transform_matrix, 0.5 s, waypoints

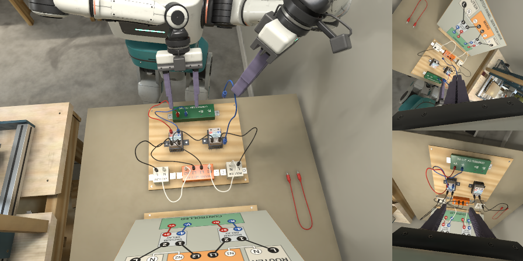R 360 143 234, 53 12 -84, -22 98 0, 70. L 433 296 462, 25 -39 -89, 78 -45 42, 2. Base. Camera 750 256 930, -40 -8 -91, -15 99 -2
right matrix: -0.820 -0.216 0.529 0.360 -0.180 0.976 0.119 0.143 -0.543 0.002 -0.840 0.234; gripper: 0.070
left matrix: 0.565 0.785 0.255 0.433 0.803 -0.452 -0.388 0.296 -0.189 0.424 -0.886 0.462; gripper: 0.002
base: 0.000 0.000 0.000

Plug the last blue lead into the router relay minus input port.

right matrix: -0.820 -0.216 0.530 0.360 -0.180 0.976 0.119 0.143 -0.543 0.002 -0.840 0.234
left matrix: 0.796 0.578 0.178 0.417 0.545 -0.558 -0.627 0.193 -0.263 0.596 -0.759 0.472; gripper: 0.004
